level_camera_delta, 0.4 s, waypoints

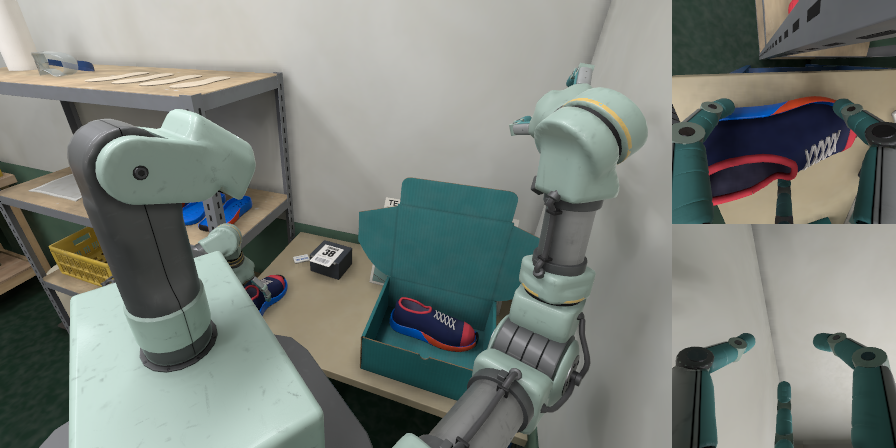R 356 133 572, 42 11 90, -69 -61 39, 75, tips 0 -45 147, 39 23 146, -39 23 146. L -279 740 843, 9 97 22, -14 -21 97, 121, tips 0 69 147, 60 -34 147, -59 -34 147. Base. Camera 800, 0 51 86, 100 1 0

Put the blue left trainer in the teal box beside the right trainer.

R500500500500500500501t500500500i500500500m500500500 L500529500500500500501t500500500i500500500m500500500 B500500500
